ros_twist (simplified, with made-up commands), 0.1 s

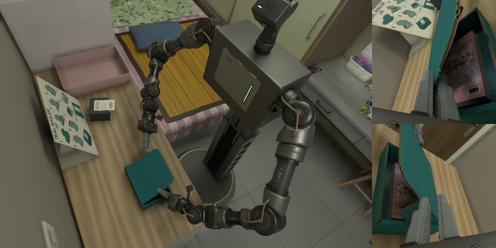R 463 -116 166, 52 79 -33, 61 -8 78, 10. L 510 102 118, 33 -90 -27, -52 6 -85, 5. Base. Camera 750 399 1227, -41 -40 -82, -82 56 14

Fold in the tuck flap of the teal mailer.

right_twist: {linear: {x: -0.012, y: 0.173, z: 0.047}, angular: {x: -0.12, y: 0.80, z: -0.41}}
right_gripper: {position: 0.000}
left_twist: {linear: {x: 0.000, y: 0.000, z: 0.000}, angular: {x: 0.00, y: 0.00, z: 0.00}}
left_gripper: {position: 0.000}
cmd_vel: {linear: {x: 0.000, y: 0.000}, angular: {z: 0.00}}
